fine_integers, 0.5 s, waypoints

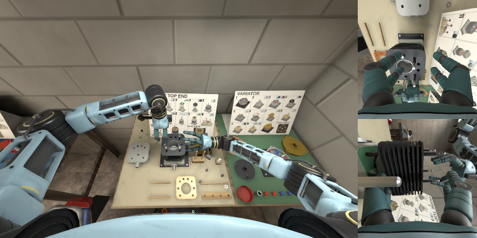R 422 -35 962, 1 100 2, 0 -2 100, 112, tips 18 -66 131, 19 66 131, -19 66 131, -19 -66 131. L 441 75 1028, -2 0 -100, 100 1 -2, 60, tips 19 38 131, 19 -38 131, -19 -38 131, -19 38 131. Base. Head 0 52. Camera 132 -3 1526, 62 0 -79, 0 -100 0
42180,-3460,96235,72,21965,22375,11170,1843,-6626,13108,1857,6558,13116,-1857,6553,13098,-1857,-6590,13084,44073,7521,102848,-22060,-22226,189,5992,1857,3809,13096,1857,-3803,13105,-1857,-3808,13131,-1857,3795,13109,0,0,0,-10,9010

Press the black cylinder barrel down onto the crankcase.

42121,-3022,96802,94,21783,22578,10094,1865,-5082,13587,1857,6556,13133,-1857,6537,13115,-1857,-5361,13483,43984,2504,99955,-22146,-22235,12,5988,1857,3774,13143,1857,-3740,13141,-1857,-3825,13134,-1857,3829,13126,9,-4,0,-8,9007
